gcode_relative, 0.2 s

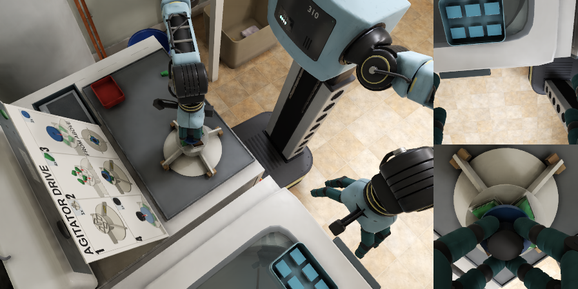R 475 65 137, 1 0 -100, -59 -80 -1, 12, tips 20 -13 131, 19 15 131, -19 6 130, -19 -7 130. L 349 451 300, 0 0 -100, 0 -100 0, 112, tips 19 66 131, 19 -66 131, -19 -66 131, -19 66 131. Base. Camera 648 421 882, -25 -35 -90, -86 51 4

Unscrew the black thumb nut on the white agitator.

T1 G91 G1 X-1.0 Y0.1 Z-0.1 A0.4 B0.2 C-23.0 S29.1
T1 M100 (thumb) -0.8 -8.9 0.2
T1 M100 (index) 0.0 9.6 0.2
T1 M100 (middle) 0.0 15.5 0.3
T1 M100 (ring) 0.0 -12.9 1.4
T2 G91 G1 X-0.4 Y0.0 Z0.0
